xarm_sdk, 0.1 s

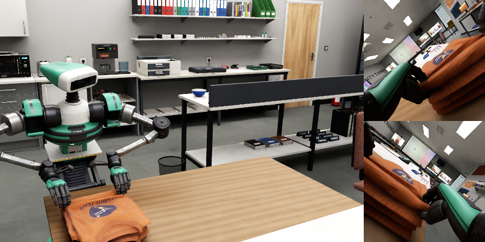R 527 -151 84, 57 9 -82, 81 12 58, 22, tips 14 28 125, 21 64 125, 4 65 125, -13 65 121, -28 66 109. L 528 83 84, 57 -5 -82, -82 10 -57, 24, tips 15 -27 124, 21 -66 125, 4 -66 125, -12 -65 122, -27 -67 110. Base. Camera 1932 -373 819, -84 47 -26, 48 88 1
right.set_servo_cartesian([527.5, -151.1, 84.2, 144.7, 0.0, 98.5])
right.set_gripper_position(192)
right.move_thumb(14.0, 28.0, 124.6)
right.move_index(21.3, 64.4, 125.1)
right.move_middle(4.2, 65.0, 125.3)
right.move_ring(-12.6, 64.7, 121.2)
right.move_little(-27.8, 66.0, 109.2)
left.set_servo_cartesian([527.5, 83.0, 84.5, -145.4, 0.9, -96.3])
left.set_gripper_position(211)
left.move_thumb(14.7, -27.0, 124.4)
left.move_index(21.0, -65.8, 125.1)
left.move_middle(4.1, -65.9, 124.9)
left.move_ring(-12.4, -65.4, 121.6)
left.move_little(-27.5, -66.8, 109.6)
base.move(0.0, 0.0, 0.0)

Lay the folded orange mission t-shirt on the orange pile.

right.set_servo_cartesian([527.5, -151.6, 85.8, 144.7, 0.0, 98.5])
right.set_gripper_position(279)
right.move_thumb(12.9, 20.1, 124.1)
right.move_index(21.2, 69.3, 125.0)
right.move_middle(4.2, 69.3, 125.3)
right.move_ring(-12.6, 69.5, 121.3)
right.move_little(-27.8, 71.9, 109.2)
left.set_servo_cartesian([527.9, 83.0, 86.5, -145.4, 0.9, -96.3])
left.set_gripper_position(287)
left.move_thumb(15.0, -22.0, 124.2)
left.move_index(21.0, -70.6, 125.1)
left.move_middle(4.1, -70.7, 124.9)
left.move_ring(-12.4, -70.8, 121.6)
left.move_little(-27.4, -72.7, 109.5)
base.move(0.1, 0.0, 0.0)
